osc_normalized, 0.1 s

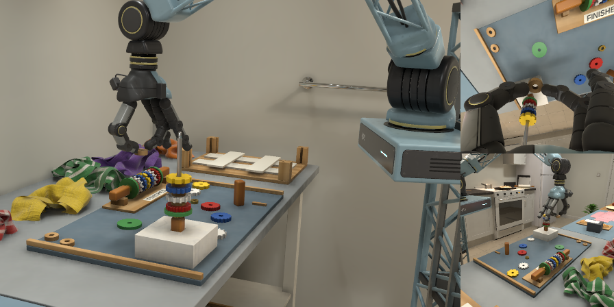R 704 130 986, 1 0 -100, -63 -78 0, 21, tips 0 -27 158, 30 101 173, 0 18 161, -30 109 169. Camera 495 1294 1243, 1 -98 -22, -100 -2 4

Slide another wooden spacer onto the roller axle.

[-0.068, 0.073, 0.102, 0.001, 0.000, 0.089, 0.92, 0.000, 0.000, 0.000, 0.000, 0.000, 0.000, 0.000, 0.000, 0.000, 0.000, 0.000, 0.000]
